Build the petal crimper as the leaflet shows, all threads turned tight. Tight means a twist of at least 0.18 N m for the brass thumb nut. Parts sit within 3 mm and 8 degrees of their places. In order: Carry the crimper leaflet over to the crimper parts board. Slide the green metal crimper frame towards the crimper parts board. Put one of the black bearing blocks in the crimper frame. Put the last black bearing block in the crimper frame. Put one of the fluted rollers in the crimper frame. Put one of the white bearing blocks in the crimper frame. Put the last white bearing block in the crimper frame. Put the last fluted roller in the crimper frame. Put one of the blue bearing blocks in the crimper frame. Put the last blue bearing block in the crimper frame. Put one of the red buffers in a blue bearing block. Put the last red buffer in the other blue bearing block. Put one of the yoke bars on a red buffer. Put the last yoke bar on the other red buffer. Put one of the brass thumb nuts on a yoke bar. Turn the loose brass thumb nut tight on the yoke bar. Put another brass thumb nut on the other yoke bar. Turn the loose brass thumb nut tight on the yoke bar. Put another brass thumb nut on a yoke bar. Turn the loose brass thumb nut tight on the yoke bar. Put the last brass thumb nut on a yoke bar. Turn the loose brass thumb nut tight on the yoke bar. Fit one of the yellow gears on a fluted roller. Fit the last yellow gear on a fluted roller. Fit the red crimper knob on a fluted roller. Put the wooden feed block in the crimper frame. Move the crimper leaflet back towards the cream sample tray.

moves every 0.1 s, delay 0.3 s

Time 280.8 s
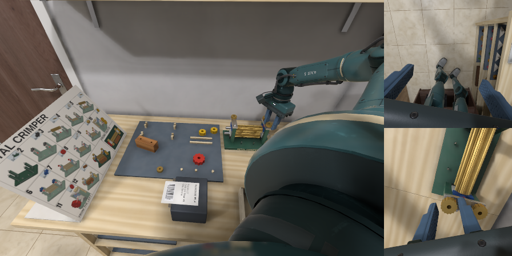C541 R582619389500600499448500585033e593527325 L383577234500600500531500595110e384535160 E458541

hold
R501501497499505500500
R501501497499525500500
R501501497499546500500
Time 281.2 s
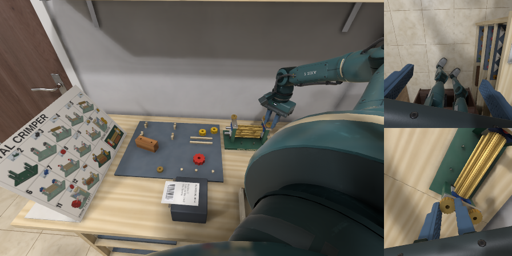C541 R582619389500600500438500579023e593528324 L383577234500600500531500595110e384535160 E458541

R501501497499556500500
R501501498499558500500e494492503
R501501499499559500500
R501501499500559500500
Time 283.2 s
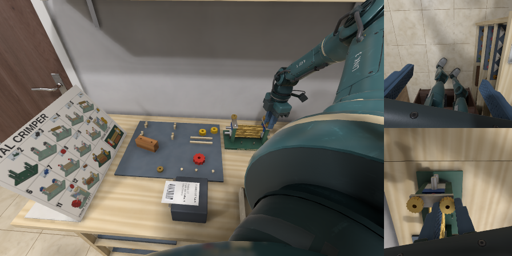C541 R581619389499600499505499400023e578515333 L383577234500600500531500595110e384535161 E458541

R504501499499558499500
R503501498499558499500
R503501498499559500500
R502502497498555500500
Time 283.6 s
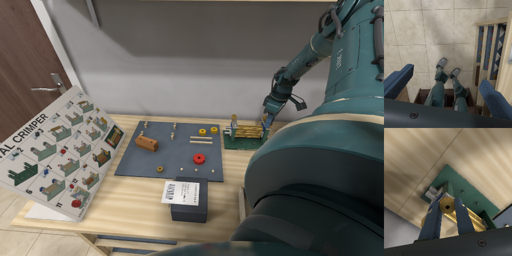C541 R582619389500600500428500431023e571512336 L383577234500600500531500595110e384535161 E458541

R501502497499534500500
R500502497499513500500
hold
hold
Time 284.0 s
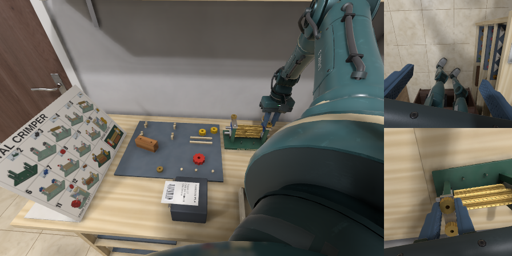C541 R582619389501600500400501507023e562511339 L383577234500600500531500595110e384535160 E458541

R500501497499491500511
R500501497499479500500
R500501498499462500500
R500500500500448500500
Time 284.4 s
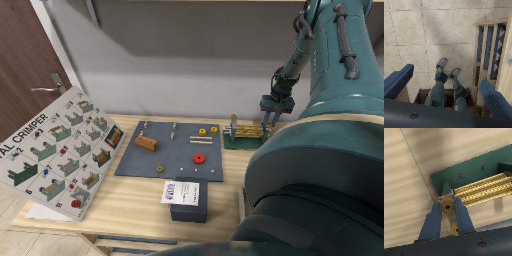C541 R582619389501600500402501518023e561511339 L383577234500600500531500595110e384535160 E458541

R501500501500442500500
R500500500500441500500
R501500500500441499500
R500500500500441499500
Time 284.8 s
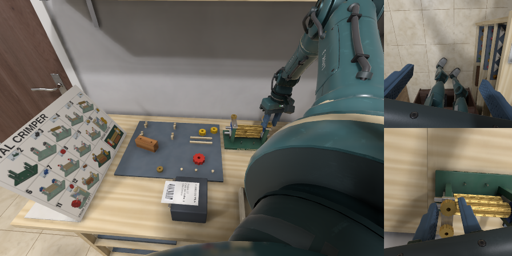C541 R582619389501600499406500466034e566512337 L383577234500600500531500595110e384535161 E458541

R501500500500441500500
R500500500500441500500
R501500500500440500500
R500500500500441500500
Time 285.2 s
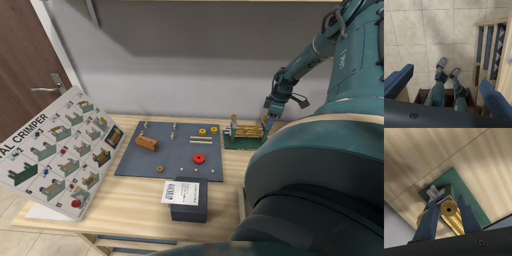C541 R582619389501600499466500406034e574513334 L383577234500600500531500595110e384535161 E458541

R500500500500441500500
R500500499500441499500
R501500500500441499500
R501500500500441500500
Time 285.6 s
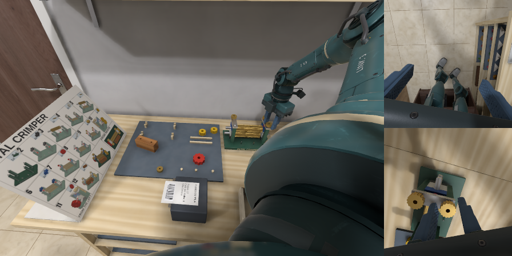C541 R582619389500600499552499414034e582517331 L383577234500600500531500595110e384535161 E458541

R500500500500440500500
R500500500500440500500
R500500500500441500500
R501500500500441500500
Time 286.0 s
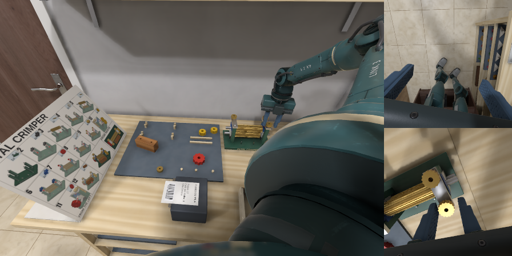C541 R582619389501600499599499486034e587521328 L383577234500600500531500595110e384535161 E458541

R501500499500440500500
R500500500500440500500
R500501500500441500500
R500500500500441500500
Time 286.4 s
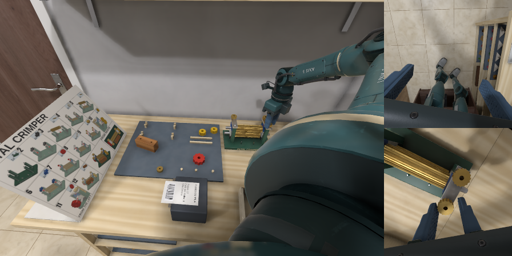C541 R582619389501600499574500568034e591524326 L383577234500600500531500595110e384535161 E458541

R500500500500440500500
R500500500500444499467
R500500500500465499500
R500500500499487500500
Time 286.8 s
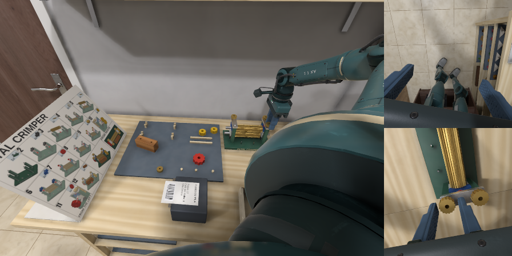C541 R582619389500600500494500600034e593527325 L383577234500600500531500595110e384535161 E458541

R501501498499498500500
R501500498500504500500
R501501498500524500500e497494502
R501501498500545500500
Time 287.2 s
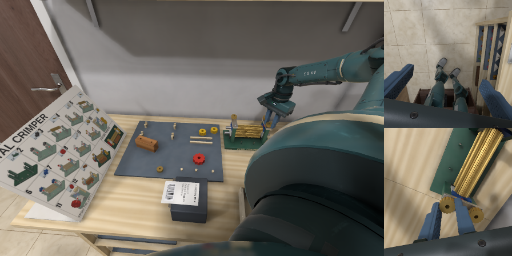C541 R582619389501600499443501582023e593528324 L383577234500600500531500595110e384535160 E458541

R501501499500556500500
R500500499500558500500
R500500500500558500500
R500501501500557500500
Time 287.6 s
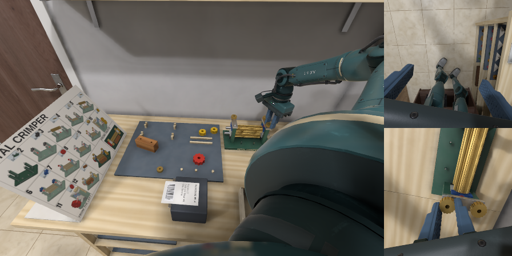C541 R582620389501600500473501596022e593527325 L383577234500600500531500595110e384535160 E458541

R501501502500557500500
R501501502500557500500
R501500503501557500500
R502500504501557500500
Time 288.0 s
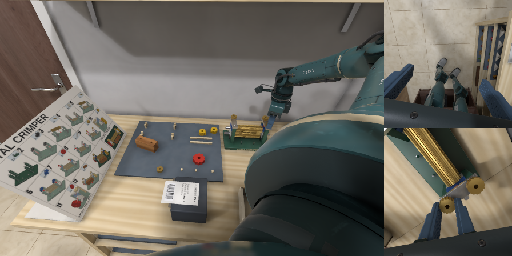C541 R582620389501600499555500584022e591525326 L383577234500600500531500595110e384535161 E458541

R502500504501557500500e490492507
R503500505501557499500
R503501505501556499500
R504501505501557499500
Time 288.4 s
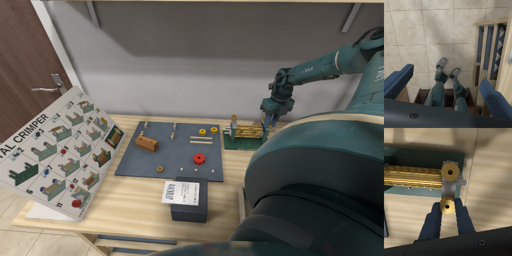C541 R582620388500600498599500515023e589522328 L383577234500600500531500595110e384535161 E458541

R504501504501557499500
R505501504501557499500
R505501504500557499500
R505501503500556499500
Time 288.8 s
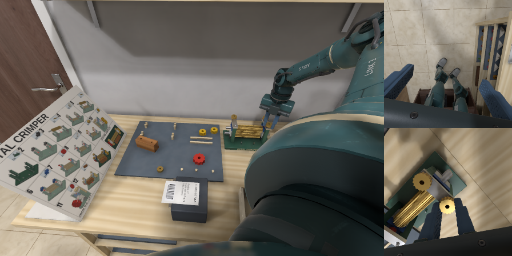C541 R581620388500600498583499445023e585519330 L383577234500600500531500595110e384535161 E458541

R505501502500557498500
R505501502500557498500
R505501501500556499500
R505501500499556499500
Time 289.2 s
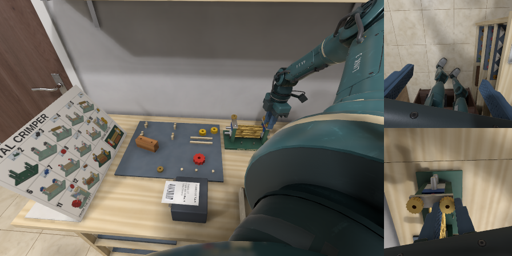C541 R581619389499600499503499400023e579515333 L383577234500600500531500595110e384535161 E458541

R504501499499557499500
R504501499499557499500
R503501498499556500500
R502502498499553500500
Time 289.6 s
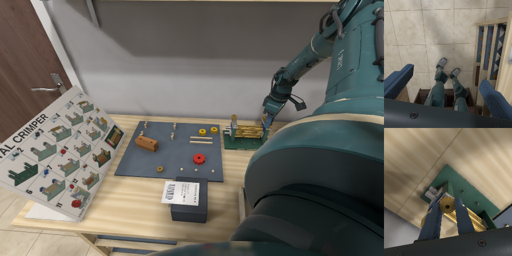C541 R581619389500600500428500431023e571513336 L383577234500600500531500595110e384535161 E458541

R501502498499534500500
hold
R500501498499502500500
hold
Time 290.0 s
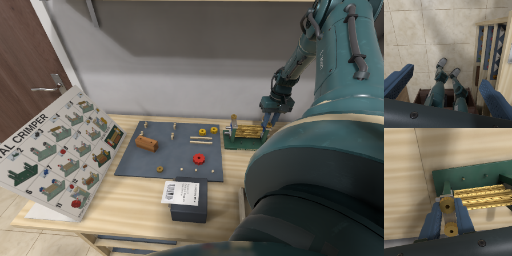C541 R582619389501600500400501506022e563512339 L383577234500600500531500595110e384535160 E458541

hold
R500501498499490500511
R500501498499478500500
R500501499499461500500
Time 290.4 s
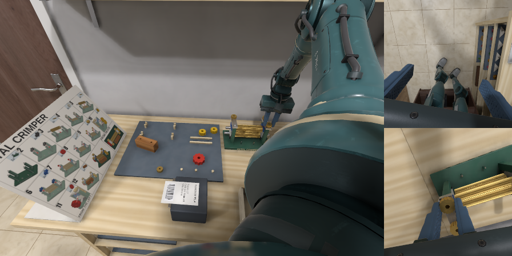C541 R582619389501600500402501517022e562512339 L383577234500600500531500595110e384535160 E458541

R501500500500448500500
R501500500500442500500
R500499500500441500500
R500499501500441500500
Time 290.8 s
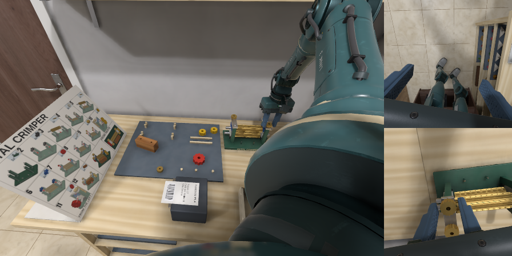C541 R582620389501600499401501485033e565512338 L383577234500600500531500595110e384535161 E458541

R500500500500441500500
R501500500500440500500
R501500500500440500500
R500500500500441500500
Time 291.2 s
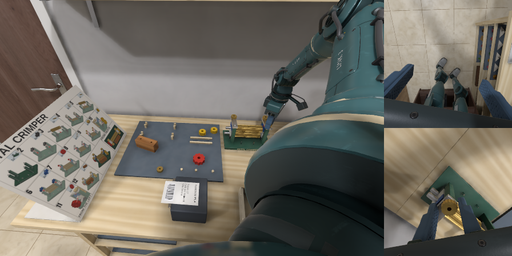C541 R582620389500600499448499415033e573513335 L383577234500600500531500595110e384535161 E458541

R500500500500441499500
R500500500500441500500
R500500500500441500500
R501500500500441500500
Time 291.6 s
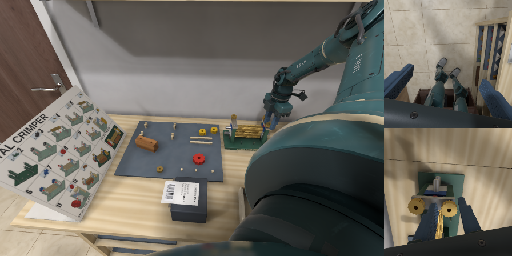C541 R582620389500600499534499406033e581517332 L383577234500600500531500595110e384535161 E458541

R501500500500441500500
R501500500500440500500
R500500500500441500500
R500501500500441500500
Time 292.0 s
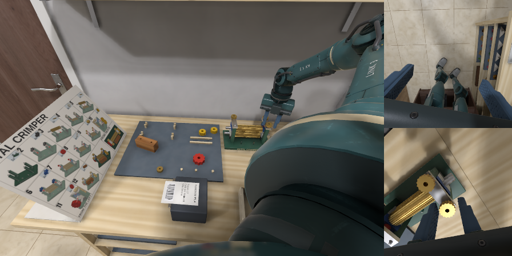C541 R582620389501600499594499466033e586520329 L383577234500600500531500595110e384535161 E458541

R500501499500440500500
R500500499500440500500
R500500500500441500500
R500500500500441500500
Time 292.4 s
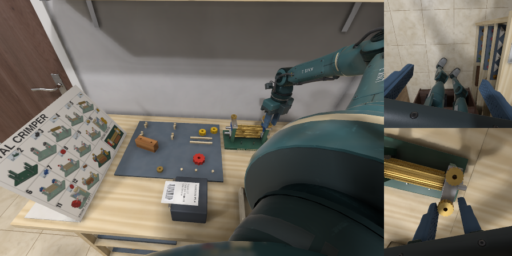C541 R582620389501600499591500542033e590524327 L383577234500600500531500595110e384535161 E458541

R500500500500441500500
R500500500499440500500
R500500500499444500467
R500500500500465500500
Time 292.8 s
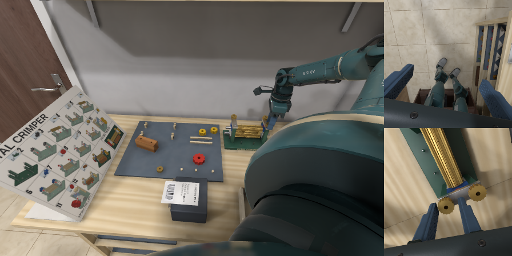C541 R582620389501600500514500599033e592527325 L383577234500600500531500595110e384535161 E458541

hold
R501500500500498500500
R501500499
hold
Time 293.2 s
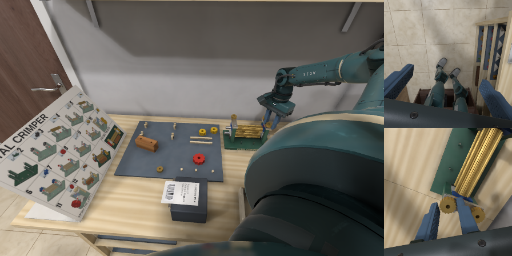C541 R582620389501600499444501583025e593528325 L383577234500600500531500595110e384535160 E458541

R501500499500504500500
R501500499500524500500
R501500499500545500500
R501500499500555500500
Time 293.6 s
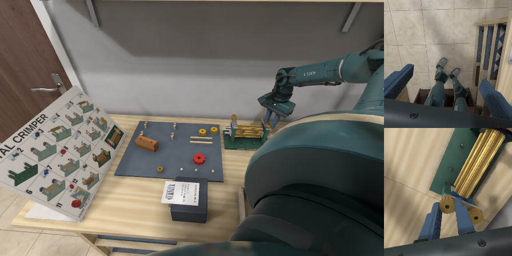C541 R582620389500600499442501581023e593528325 L383577234500600500531500595110e384535160 E458541

R500500500500557500500e495494504
R500500501500557500500
R500500502500557500500
R500500503500557500500
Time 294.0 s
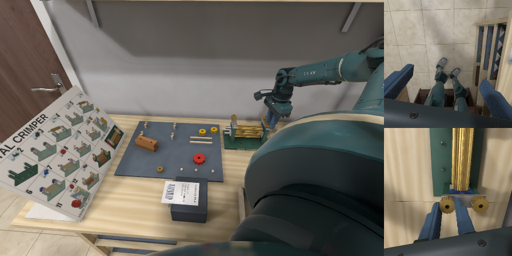C541 R582620389501600499492501600022e593527325 L383577234500600500531500595110e384535161 E458541

R501500503500557500500
R501500504501557500500
R501500505501556500500
R502500505501557499500
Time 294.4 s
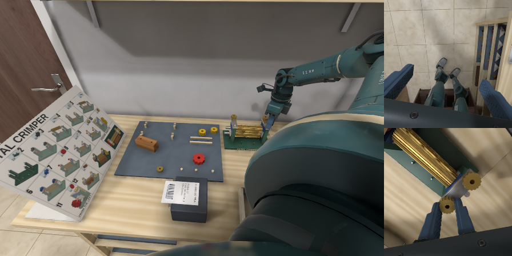C541 R582620389501600499569501572023e591525327 L383577234500600500531500595110e384535161 E458541

R503500506501557499500
R503500506501557499500
R504500506501557499500
R504500506501556498500e485489508
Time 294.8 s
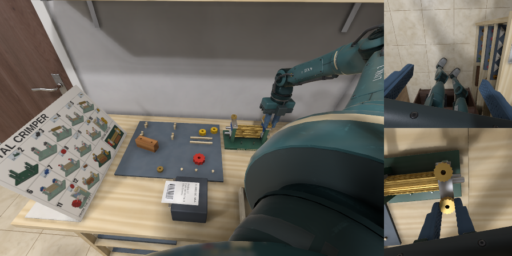C541 R582620388500600498600500496023e588522328 L383577234500600500531500595110e384535161 E458541

R505500505501556498500
R505500505501557498500
R506500504501557498500
R506500503500557498500
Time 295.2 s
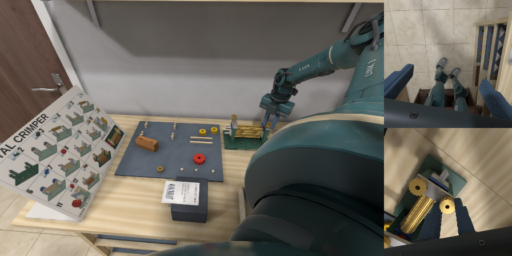C541 R581620388499600498564499423023e584519331 L383577234500600500531500595110e384535161 E458541

R506500503500557498500
R505500502500556498500
R505501501499556499500
R505501500499557499500
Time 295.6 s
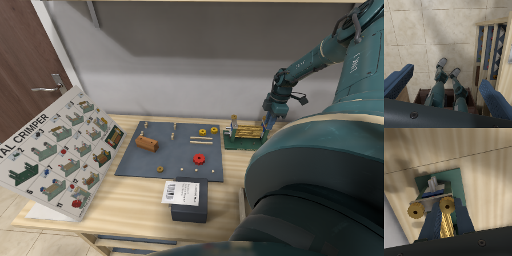C541 R581620389499600499485499401023e578515333 L383577234500600500531500595110e384536161 E458541

R504501500499557499500
R503501499499556499500
R502501499499552499500
R502501499499534500500
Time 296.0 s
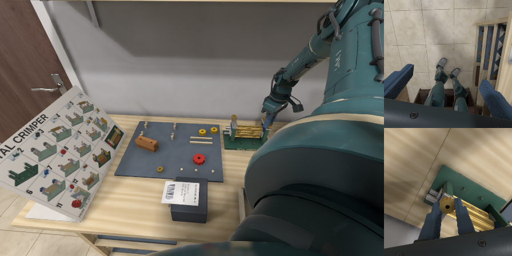C541 R582620389500600500416500445023e571513336 L383577234500600500531500595110e384535161 E458541

hold
R501501499499502500500
hold
R500501499499498500511
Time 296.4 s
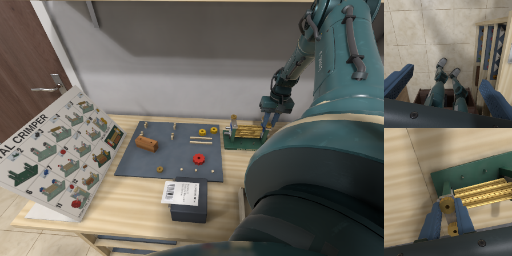C541 R582620389501600500400501509023e564512339 L383577234500600500531500595110e384535160 E458541

R500501499499490500500
R500501499499479500500
R500499500500462500500
R501499500500448500500
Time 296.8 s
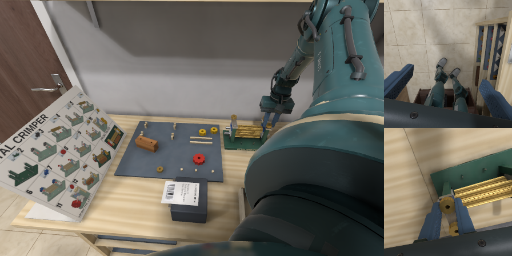C541 R582620389501600500401501513023e564512339 L383577234500600500531500595110e384535160 E458541

R500500500500442500500
R500500500500441499500
R501500500500441499500
R501500500500441500500
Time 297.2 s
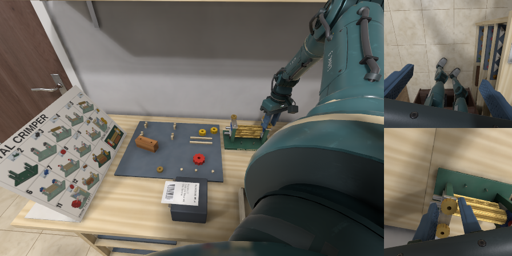C541 R582620389500600499413500452034e568513337 L383577234500600500531500595110e384535161 E458541

R501500500500441500500
R500499500500441500500
R500500500500441500500
R500500500500441500500
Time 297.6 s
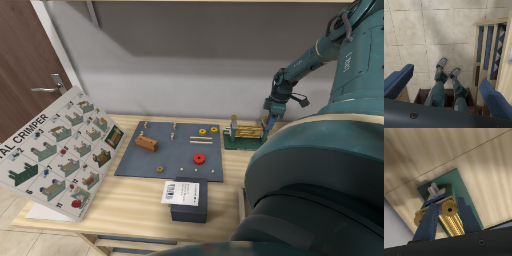C541 R582620389501600499482499402034e576515334 L383577234500600500531500595110e384535160 E458541

R500500500500441500500
R500500500500440500500
R501500500500440500500
R501500500500441500500
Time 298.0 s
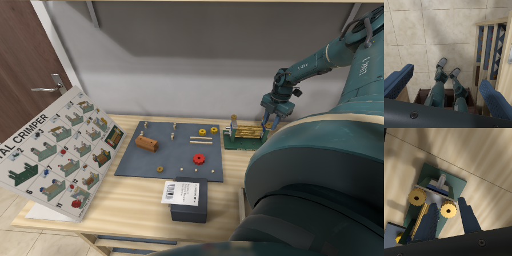C541 R582620389501600499565499424034e583518331 L383577234500600500531500595110e384535160 E458541

R500500500500441500500
R500500500500441500500
R500501500500440500500
R501500499500440500500
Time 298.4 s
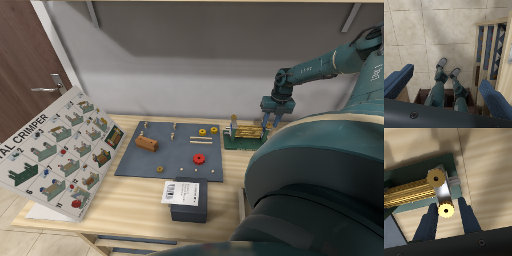C541 R582620389501600499600499502034e588522328 L383577234500600500531500595110e384535160 E458541

R501500500500441500500
R500500500500441500500
R500501500500440500500
R500500500500440500500
